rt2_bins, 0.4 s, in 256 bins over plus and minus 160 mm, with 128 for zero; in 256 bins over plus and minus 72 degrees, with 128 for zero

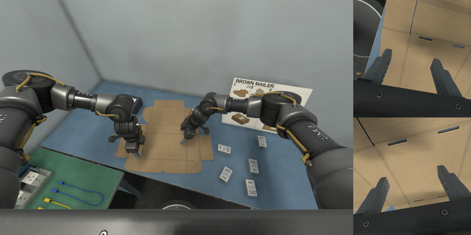R 519 -32 77, 1 37 -93, -100 3 0, 80. L 416 191 123, 0 0 -100, 100 -3 0, 65. Base. Head 0 52. Camera 125 0 751, 62 0 -79, 0 -100 0

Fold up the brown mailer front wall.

0 129 134 108 128 128 128 70 128 128 128 128 128 128 104 128 128 128 128 128
